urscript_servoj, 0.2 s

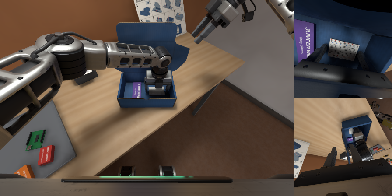R joints 81 35 -58 63 98 -97 -62, 561 -194 254, 0 50 -87, -100 0 0, 40. L joints 81 -2 -106 63 83 -70 69, 486 -50 19, 9 0 -100, 1 -100 0, 95. Torso joints 415. Base. Head 0 55. Camera 112 0 477, 57 0 -82, 0 -100 0
servoj([1.4211, 0.6173, -1.0106, 1.0919, 1.7139, -1.6986, -1.0737]) # right
rq_move(163) # right
servoj([1.4090, -0.0341, -1.8462, 1.1057, 1.4568, -1.2285, 1.2053]) # left
rq_move(35) # left
set_torso([0.415])
set_base([0.000, 0.000, 0.0000])
set_head([0.0009, 0.9588])

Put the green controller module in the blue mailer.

servoj([1.4210, 0.6181, -1.0103, 1.0940, 1.7141, -1.6984, -1.0725]) # right
servoj([1.4489, -0.0165, -1.8187, 1.1490, 1.4720, -1.2682, 1.2177]) # left
set_base([0.000, 0.000, 0.0004])
set_head([0.0015, 0.9575])
